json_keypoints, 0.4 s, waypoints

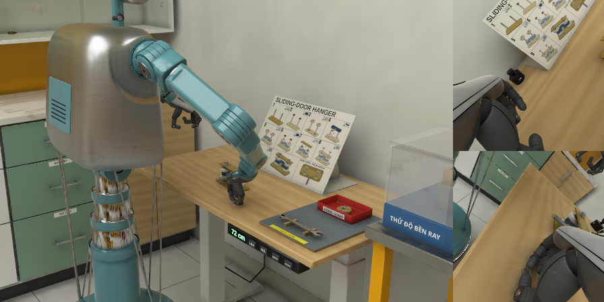R 335 -251 -4, 0 0 -100, 24 97 0, 2, tips 17 34 107, 18 59 108, 6 43 74. L 427 194 142, 0 0 -100, -94 34 0, 27, tips 16 -18 106, 17 -76 107, 6 -44 74. Base. Camera -743 -1645 749, 57 76 -31, 80 -60 0
{"right": {"points": [335.2, -250.9, 116.1, 332.8, -261.7, -3.9, 338.1, -240.2, -3.9], "thumb": [17.3, 33.9, 106.8], "index": [18.2, 59.0, 108.0], "middle": [5.9, 43.0, 74.1]}, "left": {"points": [427.0, 194.7, 261.7, 405.2, 202.5, 141.6, 449.4, 186.5, 141.7], "thumb": [16.5, -18.0, 106.2], "index": [16.5, -76.3, 107.5], "middle": [6.4, -43.6, 74.0]}, "base": [0.0, 0.0, 0.000]}

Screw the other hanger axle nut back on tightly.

{"right": {"points": [334.7, -251.5, 114.6, 332.5, -261.6, -5.4, 337.2, -242.2, -5.5], "thumb": [18.2, 37.7, 103.4], "index": [19.3, 54.8, 105.5], "middle": [6.0, 43.0, 71.1]}, "left": {"points": [427.1, 194.5, 261.6, 405.3, 202.3, 141.5, 449.5, 186.3, 141.6], "thumb": [16.4, -18.0, 106.0], "index": [16.2, -77.0, 107.6], "middle": [6.4, -43.7, 73.7]}}
